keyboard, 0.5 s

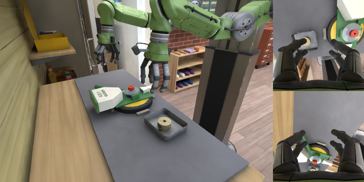R -168 245 798, -12 99 -9, 68 14 72, 70, tips 18 -43 147, 18 43 147, -18 43 146, -18 -42 147. L 49 245 500, -13 99 -6, -36 1 93, 65, tips 18 41 146, 18 -40 147, -18 -41 147, -18 41 146. Base. Camera 411, -2 48 88, 100 3 0

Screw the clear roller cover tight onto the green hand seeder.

R> d2 r2 w9 i1 e1 L> d6 r1 s9
